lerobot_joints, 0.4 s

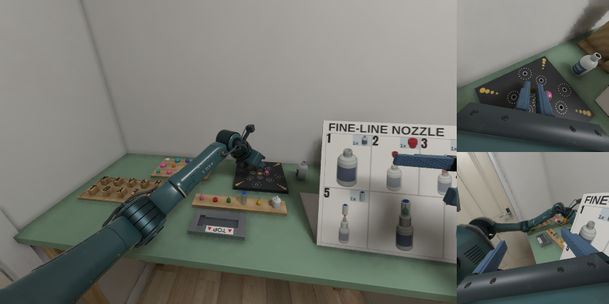R joints 31 37 17 111 -57 90 -25, 388 -229 1062, 12 99 -7, 99 -12 -12, 110. L joints 65 7 -41 60 -132 63 -7, 705 15 863, 58 -47 -67, -63 -77 0, 12. Torso joints 254. Base. Camera 119 18 1211, 87 18 -46, 20 -98 0
{"right_j1.pos": 30.8, "right_j2.pos": 37.4, "right_j3.pos": 17.2, "right_j4.pos": 111.1, "right_j5.pos": -57.2, "right_j6.pos": 89.8, "right_j7.pos": -25.3, "right_grip.pos": 100, "left_j1.pos": 64.7, "left_j2.pos": 7.0, "left_j3.pos": -40.8, "left_j4.pos": 59.9, "left_j5.pos": -132.2, "left_j6.pos": 63.1, "left_j7.pos": -7.4, "left_grip.pos": 11, "t1.pos": 254.4, "forward.pos": 0.0, "left.pos": 0.0, "turn_left.pos": 0.0}

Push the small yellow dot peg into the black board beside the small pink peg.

{"right_j1.pos": 30.8, "right_j2.pos": 37.4, "right_j3.pos": 17.2, "right_j4.pos": 111.1, "right_j5.pos": -57.2, "right_j6.pos": 89.8, "right_j7.pos": -25.3, "right_grip.pos": 100, "left_j1.pos": 64.3, "left_j2.pos": 6.9, "left_j3.pos": -40.9, "left_j4.pos": 59.6, "left_j5.pos": -132.2, "left_j6.pos": 62.5, "left_j7.pos": -7.7, "left_grip.pos": 0, "t1.pos": 254.4, "forward.pos": -0.2, "left.pos": 0.1, "turn_left.pos": 0.0}
